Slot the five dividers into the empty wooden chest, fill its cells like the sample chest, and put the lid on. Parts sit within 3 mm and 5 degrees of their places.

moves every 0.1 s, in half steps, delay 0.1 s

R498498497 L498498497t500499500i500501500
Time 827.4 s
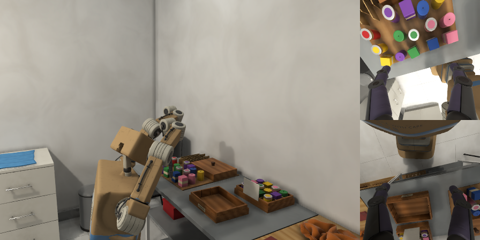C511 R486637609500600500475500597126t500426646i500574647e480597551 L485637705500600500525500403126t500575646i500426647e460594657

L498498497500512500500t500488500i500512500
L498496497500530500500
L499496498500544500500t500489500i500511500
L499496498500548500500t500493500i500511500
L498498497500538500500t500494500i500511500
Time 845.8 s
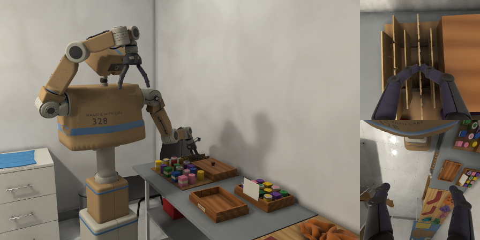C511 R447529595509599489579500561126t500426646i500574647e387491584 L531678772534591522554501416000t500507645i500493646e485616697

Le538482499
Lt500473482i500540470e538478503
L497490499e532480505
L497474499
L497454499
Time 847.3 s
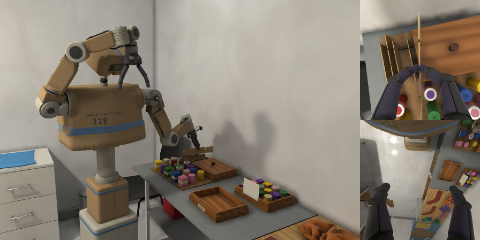C511 R447529595508599489579500561126t500426646i500574647e387491584 L533653753537592515536501407000t500506645i500493646e482620690

L505498389499534498500
L507498387499534498500
L507498387497534499500
L507498387498534501500
L507498390500534500500
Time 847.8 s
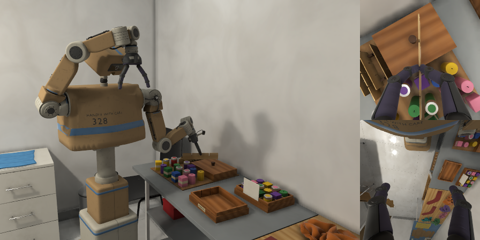C511 R447529595508599489579500561126t500426646i500574647e387491584 L535653723540592503507501400000t500506645i500493646e472624676

L507498387499534498500
L507498387497534499500
L507496387497534499500
L507496387500534500500
L508496389500534500500
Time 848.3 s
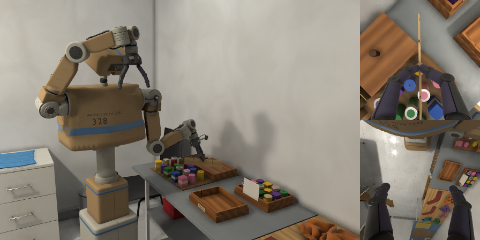C511 R447529595508599489579500561126t500426646i500574647e387491584 L537654694539592492478501403000t500506645i500493646e463626667

L508498392499534498500
L508496392497532499500
L507496387497532499500
L508496389499534498500
L510496388499534498500
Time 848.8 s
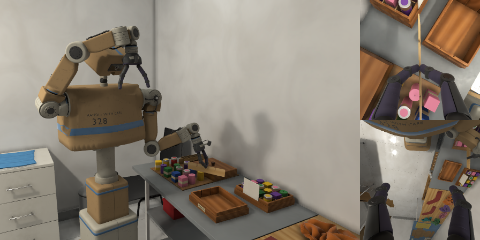C511 R447529595508599489579500561126t500426646i500574647e387491584 L540654665535592481450501413000t500506645i500493646e459625663

L510496388499534498500
L508496389497534499500
L508496389498532501500
L509496386500532500500
L508500389499534498500
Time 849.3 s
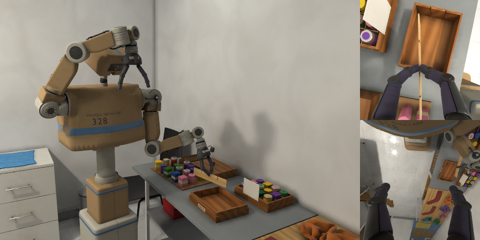C511 R447529595509599489579500561126t500426646i500574647e387491584 L542654635527592471427500432000t500506645i500493646e464624659

L508508392497534499500
L505520410497528499500
L503534443499518498500
L500538478499510498500
L498528497
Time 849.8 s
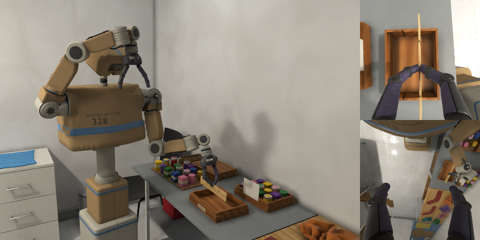C511 R447529595509599489579500561126t500426646i500574647e387491584 L544659611519592465412501453000t500506645i500493646e470621649

L498518501
L498510501
L498504501
hold
L497500502t500474483i500540469
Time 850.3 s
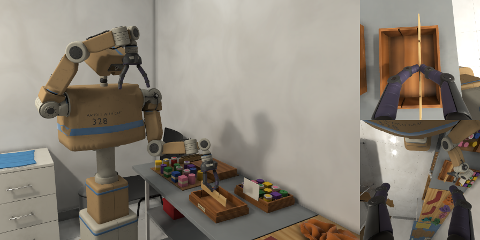C511 R447529595508599489579500561126t500426646i500574647e387491584 L545664610519592464411501454000t500506645i500493646e468621647

hold
hold
hold
L500498500506498498500
L500504500509494496500
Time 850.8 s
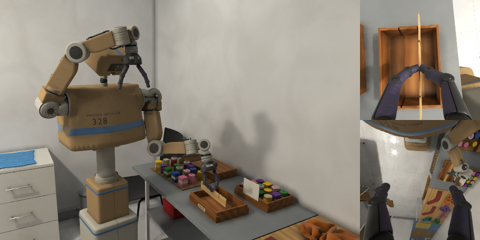C511 R447529595508599489579500561126t500426646i500574647e387491584 L545664610519592465411501454000t500506645i500494646e468621647

L499510503508496497500
L498512501
L499510498
L499506496499500498500
L499508498495500496500
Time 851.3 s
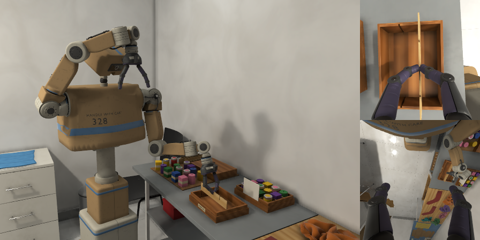C511 R447529595509599489579500561126t500426646i500574647e387491584 L545667610521593470412504452000t500506645i500494646e469622651

L495514503492500496500
L495510503
hold
hold
L497512502
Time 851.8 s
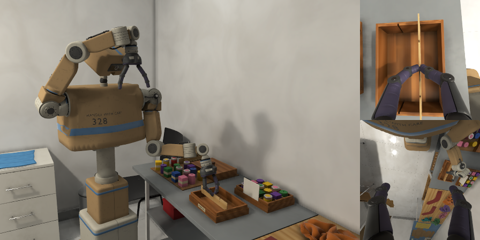C511 R447529595509599489579500561126t500426646i500574647e387491584 L545670610523591466412504452000t500506645i500494646e466621648

L497528502
L496530501
L496526501
L497518499
L497512499
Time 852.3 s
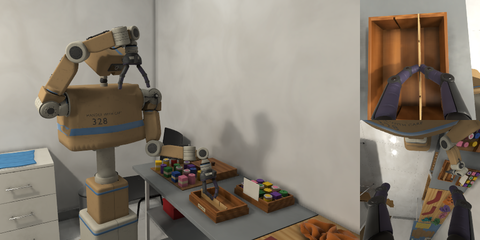C511 R447529595508599489579500561126t500426646i500574647e387491584 L545676611523591466412504452000t500506645i500493646e465621647

hold
hold
Lt500480488i500533478
Lt500493497i500512495
Lt500501500i500499500
Lt500503500i500497500
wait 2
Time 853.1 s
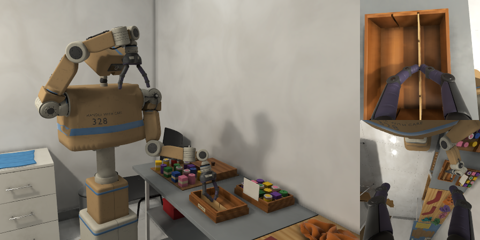C511 R447529595509599489579500561126t500426646i500574647e387491584 L545678610523591466412504452000t500508645i500491646e465621646

L498494501
L498474501
L498454504500498500500
L502444525500490500500t500501500
L510444551500482500500t500502500i500499500
